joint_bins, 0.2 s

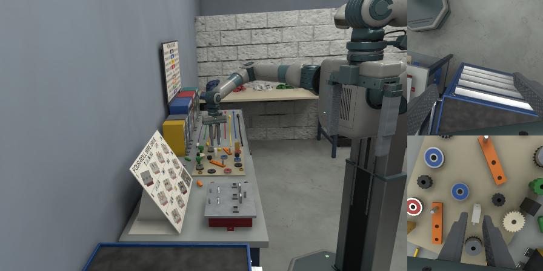R joints 93 78 -110 109 -95 74 -53, 482 -516 92, -1 0 -100, 99 -10 -1, 26. L joints -17 127 22 96 126 -88 18, 510 490 450, 0 0 -100, 0 100 0, 128. Torso joints 819. Base. Camera 994 969 684, -27 -91 -33, -95 30 -5

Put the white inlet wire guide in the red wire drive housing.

127 127 128 126 128 127 129 52 128 128 128 128 128 128 128 255 128 128 128 128
